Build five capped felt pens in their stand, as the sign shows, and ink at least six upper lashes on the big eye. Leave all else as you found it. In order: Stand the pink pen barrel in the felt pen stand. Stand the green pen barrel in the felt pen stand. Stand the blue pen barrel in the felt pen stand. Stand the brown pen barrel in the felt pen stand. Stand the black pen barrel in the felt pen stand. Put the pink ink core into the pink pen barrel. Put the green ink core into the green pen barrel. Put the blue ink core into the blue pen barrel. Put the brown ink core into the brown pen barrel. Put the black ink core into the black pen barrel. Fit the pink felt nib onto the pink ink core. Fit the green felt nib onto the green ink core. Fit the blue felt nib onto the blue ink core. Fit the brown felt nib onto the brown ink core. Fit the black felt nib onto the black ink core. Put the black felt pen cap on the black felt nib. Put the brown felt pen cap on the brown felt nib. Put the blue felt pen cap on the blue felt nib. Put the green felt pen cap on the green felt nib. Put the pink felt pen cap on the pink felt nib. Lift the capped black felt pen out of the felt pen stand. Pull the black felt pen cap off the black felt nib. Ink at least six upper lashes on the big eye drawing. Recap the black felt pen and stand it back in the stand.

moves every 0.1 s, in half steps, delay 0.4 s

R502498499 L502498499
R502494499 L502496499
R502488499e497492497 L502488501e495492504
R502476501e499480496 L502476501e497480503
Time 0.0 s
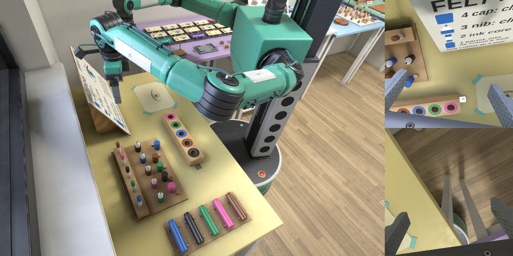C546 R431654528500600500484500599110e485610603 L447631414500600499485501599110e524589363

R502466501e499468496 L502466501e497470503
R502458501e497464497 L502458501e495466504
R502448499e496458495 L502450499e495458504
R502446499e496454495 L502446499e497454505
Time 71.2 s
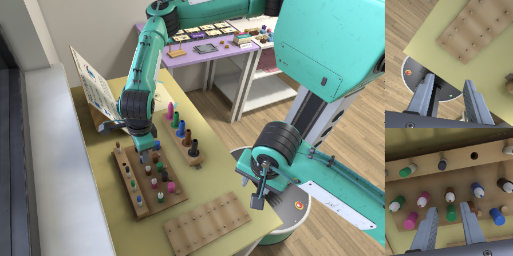C546 R472656360501600500453500588030e483583451 L551636328509598515416500554040e627604280

hold
hold
R499498504
hold
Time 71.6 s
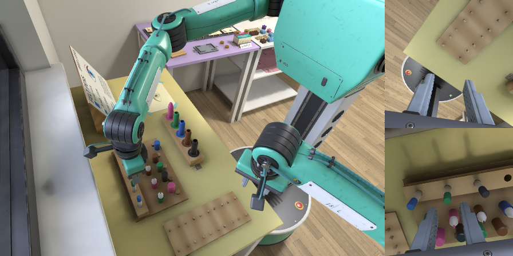C546 R468658344501600500453500588030e489585434 L551636328509598515416500554040e627604280

hold
R499498504
hold
R499498504
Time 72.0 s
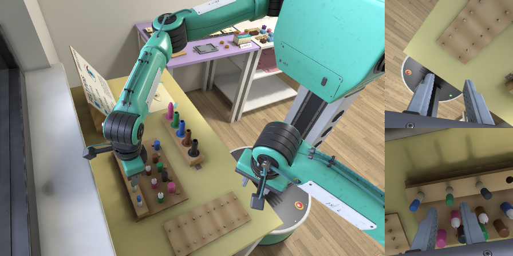C546 R468658344500600500453500588030e490585434 L551636328509598515416500554040e627604280

hold
hold
R498512501
R496524501
R498526501
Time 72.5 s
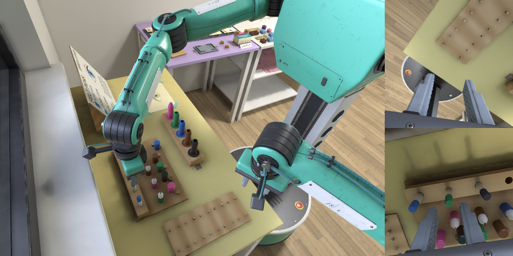C546 R468658344500600500453500588030e489585434 L551636328509598515416500554040e627604280

R501520502
R503514503
hold
R501500502
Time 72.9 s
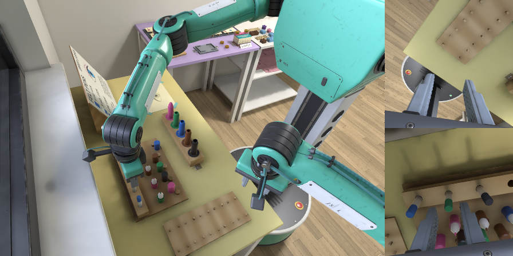C546 R467661344500600500453500588030e490587433 L551636328509598515416500554040e627604280

R501498502500500500479
hold
hold
hold
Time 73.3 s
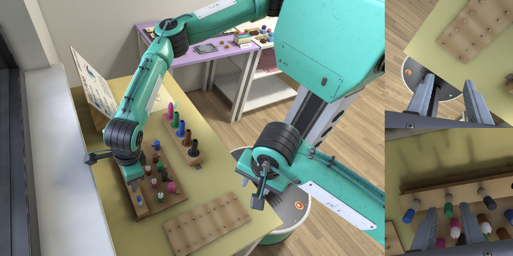C546 R467664344500600500453500588030e491589433 L551636328509598515416500554040e627604280

hold
hold
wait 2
R501494502
R501474502e497482497
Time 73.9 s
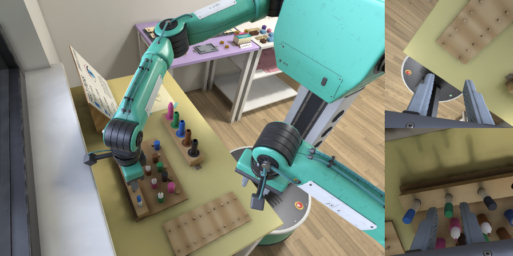C546 R467664344500600500453500588029e491589433 L551636328509598515416500554040e627604280

R502448506
R509428522
R518422545
R525442572
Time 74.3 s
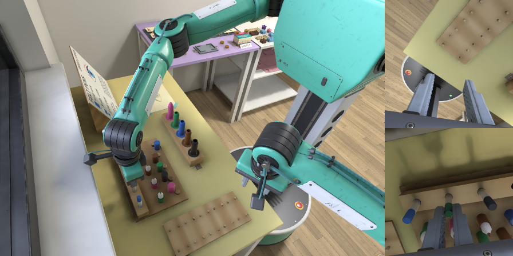C546 R467664344500600500453500588011e491589433 L551636328509598515416500554040e627604280

R534464592e467482593
R538478599e473486598
R538480601e479488598 L501498502
R539482603
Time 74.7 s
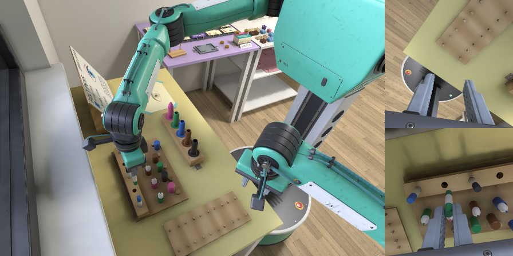C546 R469650348500600500453500588011e486581440 L551636328509598515416500554040e627604280

R539482603
R539482603
R540484601
R541482603e506486590
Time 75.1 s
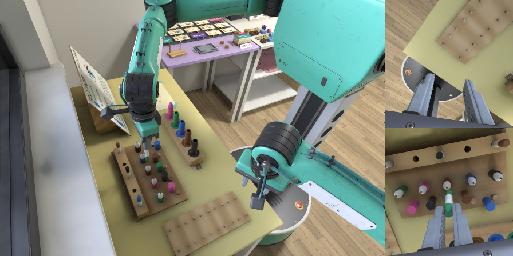C546 R476644368499600499453500588011e480578461 L551636328509598515416500554040e627604280

R538482601
R538482599
R537484595
R531486576
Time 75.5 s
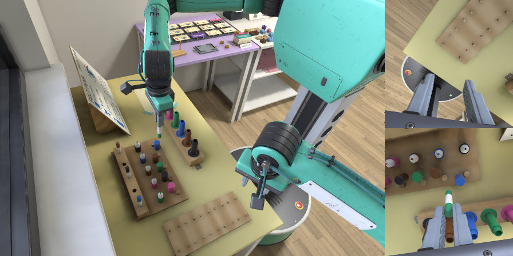C546 R484640390499600499453500588011e479576483 L551636328509598515416500554040e627604280

R522490554
R513494530
hold
hold
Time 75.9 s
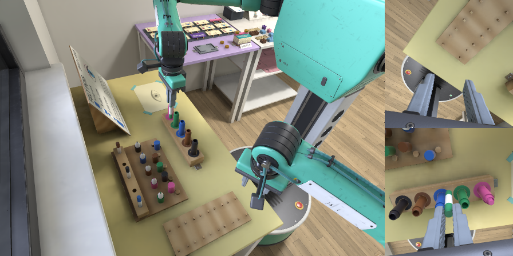C546 R492637411499600499453500588011e482573503 L551636329509598515416500554040e627604280

R502500499
hold
hold
hold
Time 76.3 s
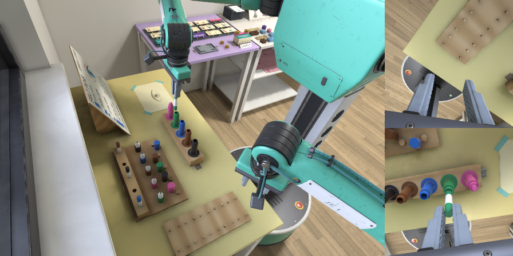C546 R495635418500600500453500588011e485572510 L551636329510598515416500554040e627604280

R504498499
hold
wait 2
R506512505
R508526506
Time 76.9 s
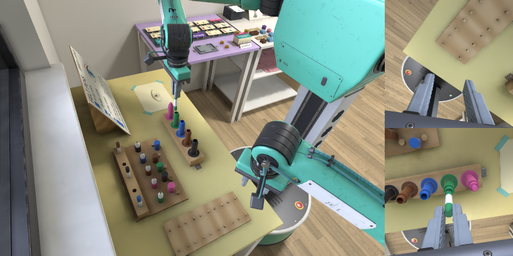C546 R495635418500600500453500588011e485572510 L551636329510598515416500554040e627604280

R507534504
R503538503e499510498
R502550501
R502560499
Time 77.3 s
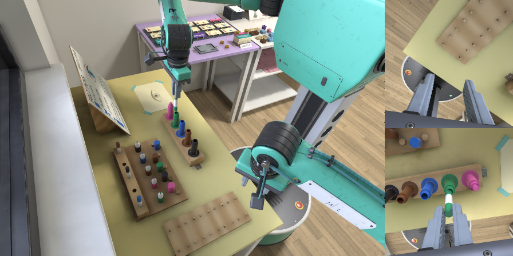C546 R496637418500600500453500588011e485573510 L551636329509598515416500554040e627604280

R502562501
R501552502
R502528501
hold
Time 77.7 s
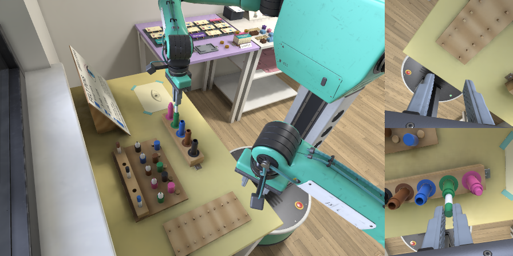C546 R496646418500600500453500588011e485576510 L551636329510598515416500554040e627604280

hold
R502498499
hold
hold
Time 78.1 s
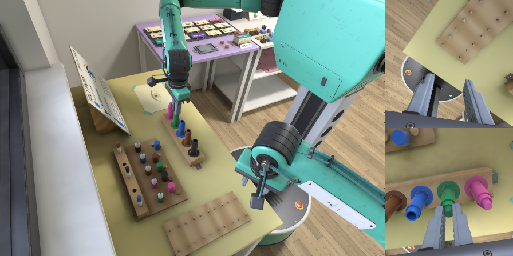C546 R496657418500600500453500588011e485581509 L551636329510598515416500554040e627604280

R502498501500500500519
hold
hold
hold
R500484500
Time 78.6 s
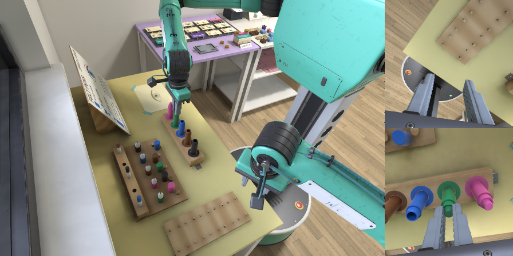C546 R496657418500600500453500588015e485581509 L551636329510598515416500554040e627604280

R499460498
R495454475
R487470435e478490433
R478490404e473500404
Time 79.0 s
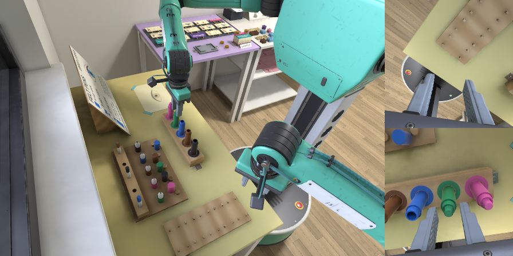C546 R496656418500600500453500588030e485581509 L551636329510598515416500554040e627604280

R475504395e479510394
R477510394e486514396
R476510392
R476510397
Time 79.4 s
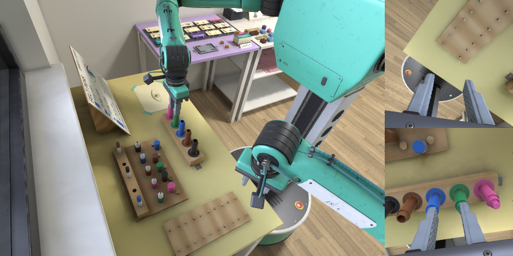C546 R494649409500600500453500588030e483578503 L551636329509598515416500554040e627604280

R476510397
R475512395
R475512395
R475512395e522506393
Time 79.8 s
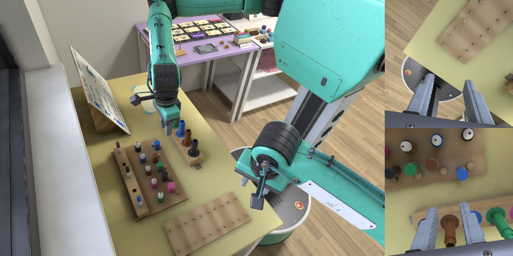C546 R488651386501600501453500588030e480581480 L551636328510598515416500554040e627604280

R474512393
R473510395
R474510397499500502500
R478510413
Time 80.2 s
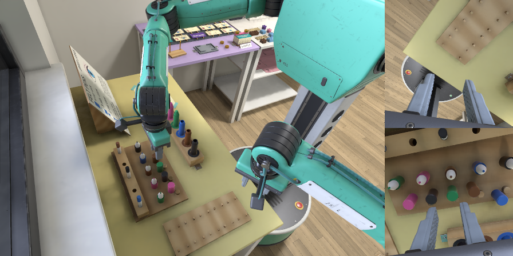C546 R483654363501600501453500588030e482584458 L551636328510598515416500554040e627604280

R482508432
R488504460
R494500485
hold
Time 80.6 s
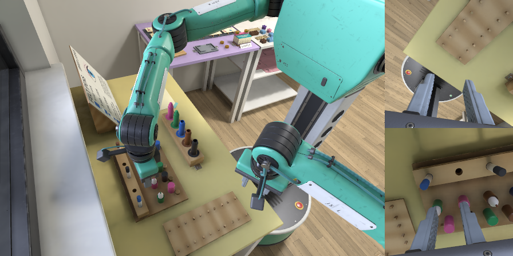C546 R477657340501600501453500588030e490585434 L551636328509598515416500554040e627604280

hold
R501498504
hold
hold
